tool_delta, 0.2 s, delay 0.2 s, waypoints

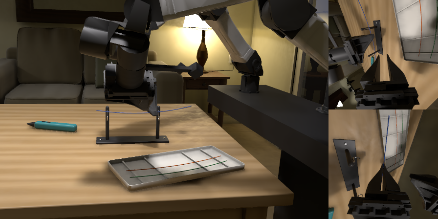R -16 227 885, 14 83 -54, 17 -55 -82, 1. L -36 182 783, -13 75 65, 15 67 -73, 20. Camera 329, 1 24 97, 100 -4 0

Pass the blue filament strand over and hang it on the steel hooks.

R485476486533497502499 L500508477499500501500
